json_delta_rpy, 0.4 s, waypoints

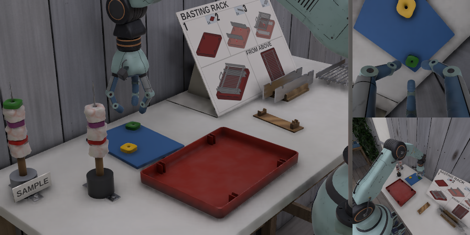R 581 72 72, -1 0 -100, 99 10 -1, 46, tips 0 -31 146, 27 16 146, -27 16 146. Base. Camera -360 940 618, 61 -67 -41, -74 -67 -1

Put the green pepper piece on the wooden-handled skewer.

{"arm": {"position": {"x": 2.3, "y": 0.2, "z": -49.2}, "rotation": {"roll": -0.1, "pitch": -0.3, "yaw": 0.0}, "grip": 0.33, "thumb": {"thumb_x": 0.0, "thumb_y": -0.2, "thumb_z": 0.1}, "index": {"index_x": 0.3, "index_y": 0.3, "index_z": 0.1}, "middle": {"middle_x": -0.2, "middle_y": 0.2, "middle_z": 0.1}}, "base": {"forward": -0.1, "left": 0.0, "turn_left": 0.0}}
